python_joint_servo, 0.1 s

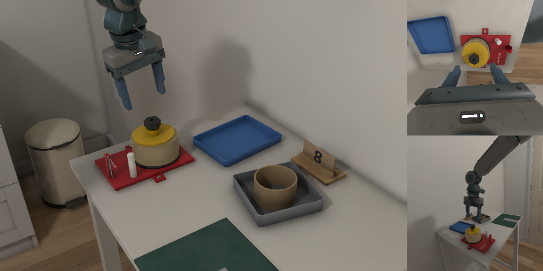R joints -17 19 -8 106 4 47 97, 549 86 1025, 13 3 -99, -99 0 -13, 70. Torso joints 519. Base. Camera 159 -698 1457, 48 70 -53, 81 -58 -4
arm.servo_j([-0.289, 0.334, -0.141, 1.851, 0.069, 0.829, 1.688])
arm.gripper.move(0.070)
torso.move(0.519)
base.move(0.000, 0.000, 0.000)

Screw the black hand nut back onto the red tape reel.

arm.servo_j([-0.304, 0.204, -0.147, 1.998, 0.059, 0.654, 1.695])
